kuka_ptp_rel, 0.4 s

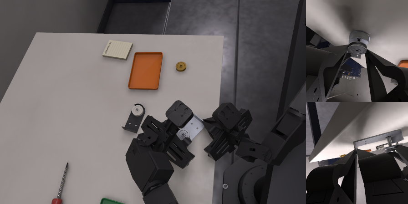R joints 74 55 65 -59 81 120, 368 -19 26, 78 -34 -52, 40 91 1, 2. L joints 39 43 74 40 60 -96, 414 40 40, -24 -53 -81, 91 -42 1, 35. Camera 320 205 640, 31 -35 -88, -91 -36 -18

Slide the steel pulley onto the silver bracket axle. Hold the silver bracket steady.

R: GRIP(0.0)
L: PTP_REL {A1 -0.14, A2 0.03, A3 0.09, A4 0.10, A5 0.53, A6 0.03}
L: GRIP(24.6)
